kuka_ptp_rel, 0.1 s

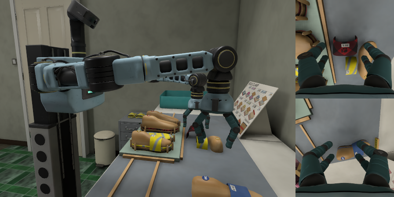R joints 94 25 -85 44 -93 96 -146, 630 -251 163, 1 0 -100, 97 -25 1, 56, tips 19 -36 131, 19 36 131, -19 36 131, -19 -36 131. L joints 88 21 -92 60 -90 87 38, 592 138 80, 0 0 -100, 100 -2 0, 90, tips 19 53 131, 19 -53 131, -19 -53 131, -19 53 131. Torso joints 644. Base. Camera 549 -775 366, -21 96 -17, 98 22 0

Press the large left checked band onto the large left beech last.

R: PTP_REL {A1 0.00, A2 0.03, A3 0.00, A4 0.07, A5 0.00, A6 0.00, A7 0.03}
R: GRIP(56.1)
L: PTP_REL {A1 -0.75, A2 -0.21, A3 -0.24, A4 -0.37, A5 -0.32, A6 -0.80, A7 -0.10}
L: GRIP(89.9)
